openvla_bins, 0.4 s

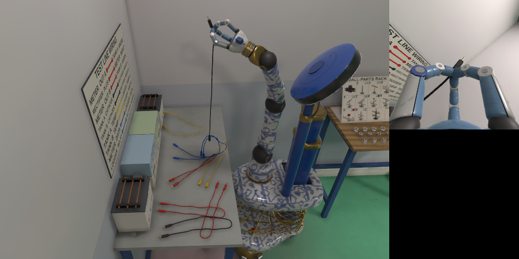R 70 -399 1081, -86 -51 -5, 48 -83 29, 0, tips 0 -10 134, 3 2 132, -9 5 134. Base. Camera 1134, -3 -78 -63

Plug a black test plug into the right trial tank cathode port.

128 128 128 128 128 128 0 128 128 128 128 128 128 128 128 128 128 128 128
